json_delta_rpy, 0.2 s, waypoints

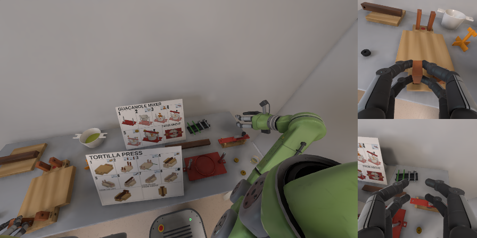R 449 -429 300, 77 14 -62, 17 -99 0, 32, tips 18 -24 146, 18 24 146, -18 24 146, -18 -24 147. L 269 638 90, 79 7 -60, 16 -98 10, 11, tips 18 13 145, 18 -14 145, -18 -14 145, -18 13 145. Base. Camera 109 -17 753, 66 -15 -74, -22 -98 0

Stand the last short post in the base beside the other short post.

{"right": {"position": {"x": 0.0, "y": 0.1, "z": 0.1}, "thumb": {"thumb_x": 0.0, "thumb_y": 0.5, "thumb_z": 0.3}, "index": {"index_x": 0.0, "index_y": -0.4, "index_z": 0.2}, "middle": {"middle_x": 0.0, "middle_y": -0.4, "middle_z": 0.2}, "ring": {"ring_x": 0.0, "ring_y": -0.2, "ring_z": 0.4}}, "left": {"position": {"x": -1.9, "y": 1.5, "z": -0.6}, "grip": 0.00, "thumb": {"thumb_x": 0.0, "thumb_y": -28.6, "thumb_z": -16.8}, "index": {"index_x": 0.0, "index_y": 41.2, "index_z": -28.4}, "middle": {"middle_x": 0.0, "middle_y": 40.9, "middle_z": -28.4}, "ring": {"ring_x": 0.0, "ring_y": -39.7, "ring_z": -26.7}}, "base": {"forward": -0.1, "left": 0.3, "turn_left": 0.0}}
